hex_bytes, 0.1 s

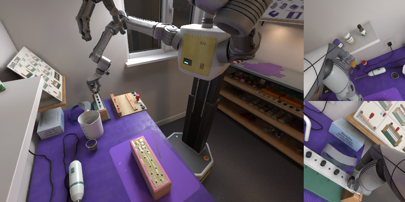R -430 560 912, -2 100 -1, -89 -2 -46, 1, tips 16 37 134, 18 61 136, 7 48 70, -11 45 63. L -150 81 492, 0 100 0, 74 0 67, 104, tips 9 10 133, 25 -112 135, 6 -113 135, -11 -113 131. Base. Camera 687, -1 58 82, 100 1 0

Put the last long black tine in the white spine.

7FE7FE80C800800800FEC8008008008008008008008008008008008008058027FF800800800000800800800800800800800800800800800800800800800
